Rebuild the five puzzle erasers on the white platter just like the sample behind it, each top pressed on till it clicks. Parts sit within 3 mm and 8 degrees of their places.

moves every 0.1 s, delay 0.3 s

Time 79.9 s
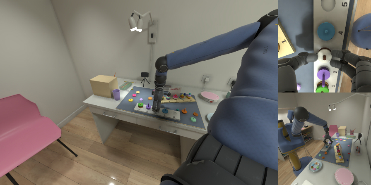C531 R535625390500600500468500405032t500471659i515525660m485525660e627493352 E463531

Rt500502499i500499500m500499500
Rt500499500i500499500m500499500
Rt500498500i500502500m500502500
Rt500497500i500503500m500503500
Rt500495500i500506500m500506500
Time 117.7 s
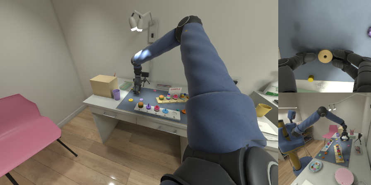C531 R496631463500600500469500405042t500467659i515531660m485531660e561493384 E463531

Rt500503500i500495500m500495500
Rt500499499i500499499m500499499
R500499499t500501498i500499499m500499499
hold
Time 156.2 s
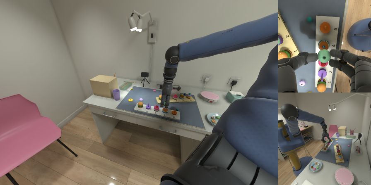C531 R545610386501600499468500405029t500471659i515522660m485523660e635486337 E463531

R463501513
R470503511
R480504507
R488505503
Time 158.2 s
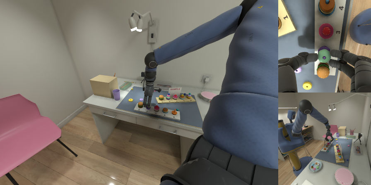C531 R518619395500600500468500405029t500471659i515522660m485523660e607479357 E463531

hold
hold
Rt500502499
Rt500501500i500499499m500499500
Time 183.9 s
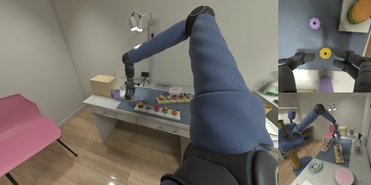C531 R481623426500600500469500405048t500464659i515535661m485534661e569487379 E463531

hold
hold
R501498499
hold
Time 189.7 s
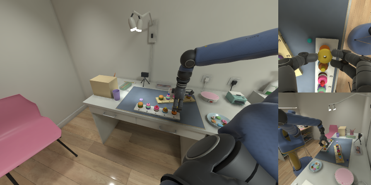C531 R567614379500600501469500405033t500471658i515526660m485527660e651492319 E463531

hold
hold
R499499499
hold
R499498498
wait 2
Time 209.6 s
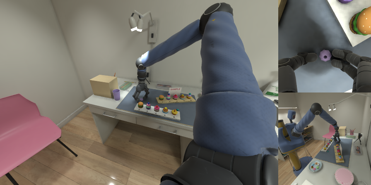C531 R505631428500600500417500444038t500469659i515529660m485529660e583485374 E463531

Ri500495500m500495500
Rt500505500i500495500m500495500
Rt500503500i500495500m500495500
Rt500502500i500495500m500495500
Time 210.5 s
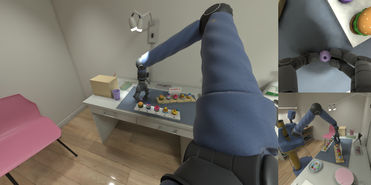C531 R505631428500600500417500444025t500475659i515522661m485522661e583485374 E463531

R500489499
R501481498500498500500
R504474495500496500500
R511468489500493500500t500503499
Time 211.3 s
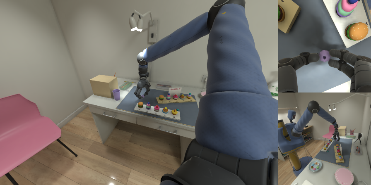C531 R509620426500600500422500438024t500475659i515522661m485521660e587480368 E463531

R540494467499488500500
R540496467499487499500
R539496467500487499500e537502473
R538496467500487499500e534499470
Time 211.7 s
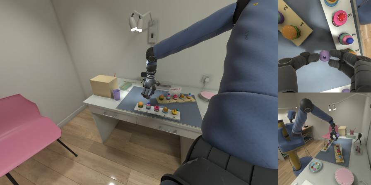C531 R524613414499600501434500425024t500475659i515522661m485521660e603476357 E463531

R538496467499488499500e522486465
R539497468499488499500e518483462
R539496468500488499500e523489461
R539497468500489499500e528497462
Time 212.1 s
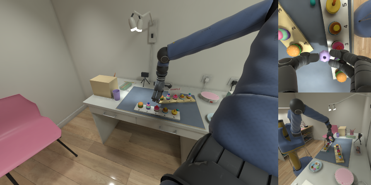C531 R540612400499600501449500414024t500475659i515522661m485521660e621477344 E463531

R538498469500491499500
R532501473499494499500e527509472
R524503479499496499500e522511480
R515506486
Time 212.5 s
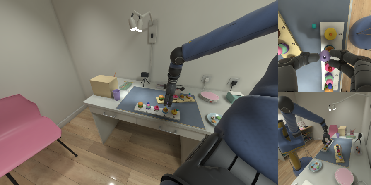C531 R557611387499600501464501407024t500475659i515522661m485521660e631472327 E463531

R508505492
R503503496
hold
hold
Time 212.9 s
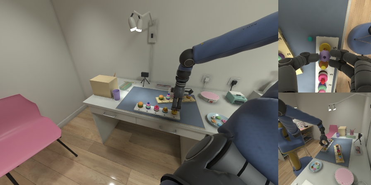C531 R566613380500600500469500405024t500475659i515522661m485521660e640475317 E463531

hold
R500500499
R501503500
R501505500
R500506499
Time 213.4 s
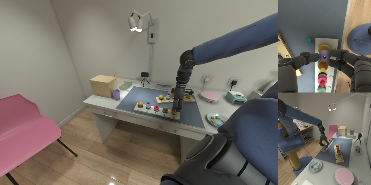C531 R567614379500600500469500405024t500475659i515522661m485521660e640475316 E463531

R499508499
R499509499
R500510499
R500510498
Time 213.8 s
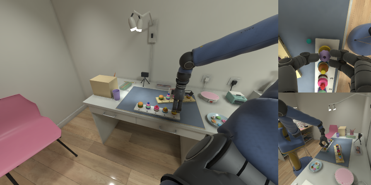C531 R567617380500600500468500405024t500475659i515522661m485521660e641476318 E463531

R500506498
Ri500496498
hold
hold
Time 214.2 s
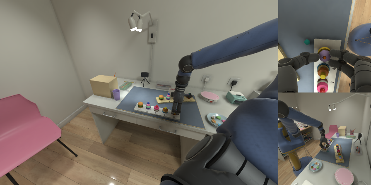C531 R567621380500600500469500405024t500475659i515522661m485522660e641479321 E463531

Rt500501500i500498499m500499500
Rt500501500i500500501m500500501
Rt500498500i500502500m500502500
Rt500497500i500503500m500503500
Rt500495500i500505499m500505499
Rt500497500i500505500
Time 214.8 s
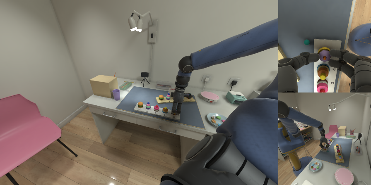C531 R567621380500600500468500405024t500475659i515522661m485522660e641479321 E463531

Ri500503500m500503500
hold
hold
Ri500500499
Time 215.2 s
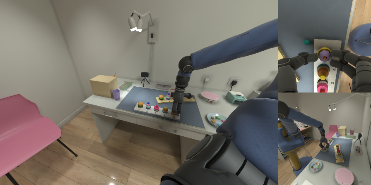C531 R567621380500600500468500405033t500471659i515526661m485526660e641479321 E463531

R500495499
R500489499
R500486499500503500500
R500487499500508500500
R501490500500513500500
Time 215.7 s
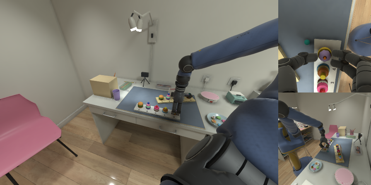C531 R567620380500600500468500405034t500471659i515527660m485527660e641479321 E463531

R502491502500517500500
R503492503500519500500t500502500i500499500m500499500
R504493503500520500500t500503499i500498500m500498499
R505495503500520500500t500501500i500499500m500499500
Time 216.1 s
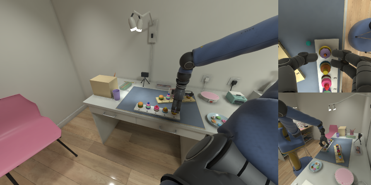C531 R568616380500600500456500410034t500471659i515527660m485527660e641477318 E463531

R506496504500520500500t500502499i500498499m500498499e503501498
R506497504500520500500t500501500i500499500m500499500
R506497504500520500500
R505498504500519500500t500501500i500499500m500499500
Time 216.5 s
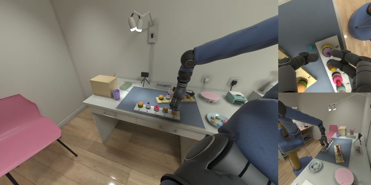C531 R569614382500600500432500427031t500473658i515526660m485526660e642477316 E463531

R505498504501519500500
R505499503501520500500i500500501
R505499503500520500500m500500501
R505499504500520499500
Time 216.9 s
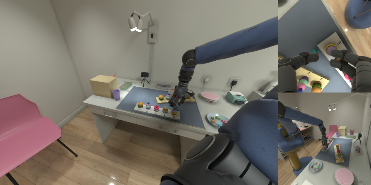C531 R572614384500600500413500450029t500474658i515525660m485525660e643478316 E463531

R505499504500519499500
R505500503500519500500
R506500503500520500500
R506501504500520500500
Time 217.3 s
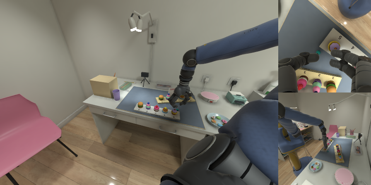C531 R574614386500600500403500478028t500474658i515525660m485525660e645480316 E463531

R505501504500520500500e502504503
R504503503500520500500
R504503502500519500500
R504504502500519500500
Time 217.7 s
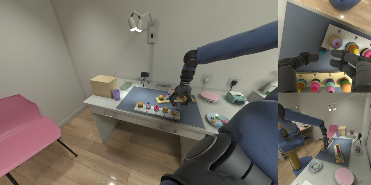C531 R577615388500600500400500507028t500474658i515525660m485525660e646482316 E463531

R504505502501520500500
R503506502501520499500
R502506501500519499500
R501506501500518500500
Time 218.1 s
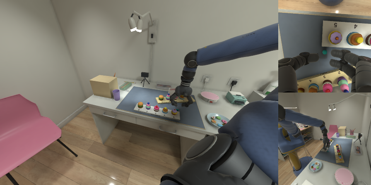C531 R579617389500600500406500535028t500474658i515525660m485525660e647484317 E463531

R501506500500515500500
R501506499500511500500
R500506499500506500500
R500505499
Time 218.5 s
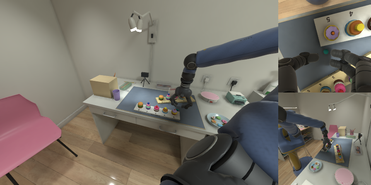C531 R580620390500600500420500559028t500474658i515525660m485525660e649487319 E463531

hold
hold
R499498499
hold
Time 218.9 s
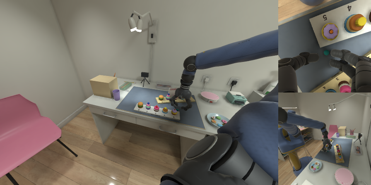C531 R580623390500600500424500565028t500474658i515525660m485525660e649490320 E463531

R500501499
R500505499
R500510499
R500513499
R500513499
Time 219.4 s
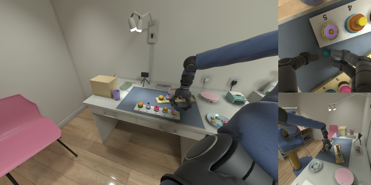C531 R580624391500600500424500565028t500474658i515525660m485525660e649490320 E463531

R500511499
R500508499
R500505498
hold
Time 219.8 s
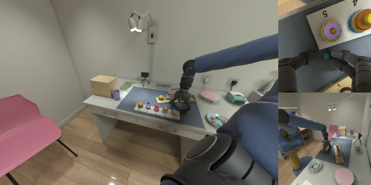C531 R580630391500600500424500565028t500474658i515525660m485525660e650493323 E463531

R500500499
Rt500504501i500495500m500496500
Rm500495500
Rt500504500i500495500m500495500
Rt500503500i500495500m500495500
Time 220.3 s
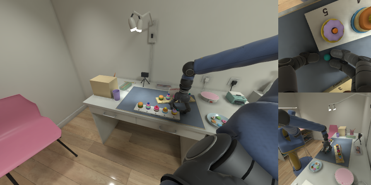C531 R580632391500600500424500565028t500474658i515525660m485524660e650495324 E463531

Rt500503500i500495500m500495500
Rt500503500i500495500m500495500
Rt500503500i500495500m500495500
Rt500504500i500495500m500495500
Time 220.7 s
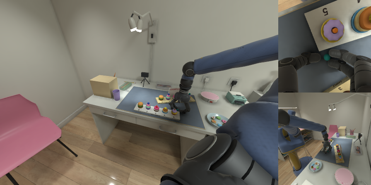C531 R580632391500600500424500565019t500478658i515520660m485520660e650495324 E463531

Rt500504500i500495500m500495500
Rt500504500i500495500m500495500
Rt500499500i500495500m500500501
Rt500500499i500500499m500500499
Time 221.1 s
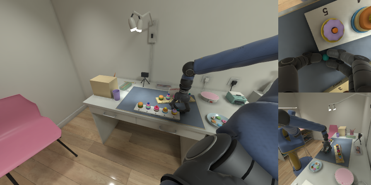C531 R580632391500600500424500565010t500481659i515514660m485514660e650495324 E463531

R499499499m500500499
R499495498
R500491498t500502500m500499500
R500489499501496500500i500499500
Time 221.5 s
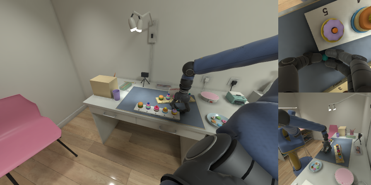C531 R580632391500600500424500565007t500482659i515510660m485512660e650495324 E463531

R499489499500491500500
R499488499500487500500e496491496
R500486499500484500500
R500485498500482500500
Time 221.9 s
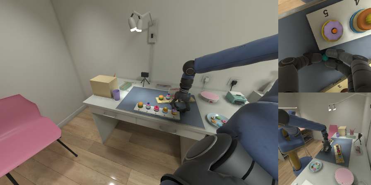C531 R580630391500600500423500564007t500483658i515512659m485512660e650493323 E463531

R499486498500481500500
R499487498500481500500
R499487498500481500500
R498487498500481500500
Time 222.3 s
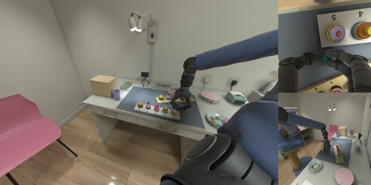C531 R580624390500600500411500545007t500483659i515512660m485512660e648488320 E463531

R498487498500481500500
R498488498500482500500
R498488497500482500500
R497488496500481500500
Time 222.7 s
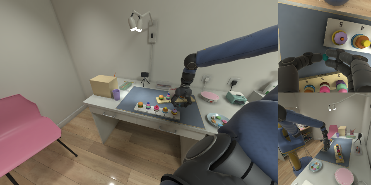C531 R579619390500600500402500518007t500483659i515512660m485512660e647484318 E463531

R497488496500481500500
R497489497500481500500e496491496
R496489496500481500500e496491496
R495490495500481500500e497493496
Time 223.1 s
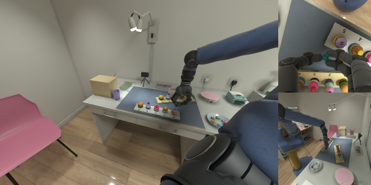C531 R579615389500600500400500490007t500483659i515512660m485512660e645481316 E463531

R495490495500481500500e498494496
R494491494500481500500e497494497
R493492493500481501500e498495497
R492494492500482501500
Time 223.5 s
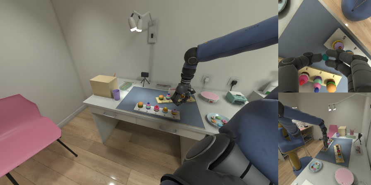C531 R577611388500600500407500463007t500483659i515512660m485512660e643477314 E463531

R492494493500482500500
R492496492500481500500
R491497492500481500500
R491499491500481500500
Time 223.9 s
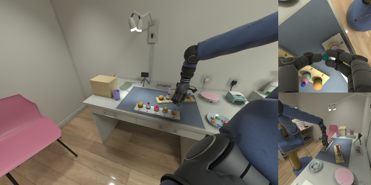C531 R574608386500600500421500439007t500483659i515512660m485512660e642474312 E463531

R491501491500481500500
R491504492500482500500
R492506493500483501500
R495508495500485501500
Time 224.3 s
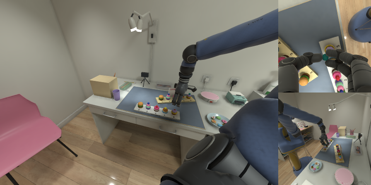C531 R571608383500600500441500419007t500483659i515512660m485512660e640472312 E463531

R497508497501489500500
R498508498501494500500
R498508498
R499505498
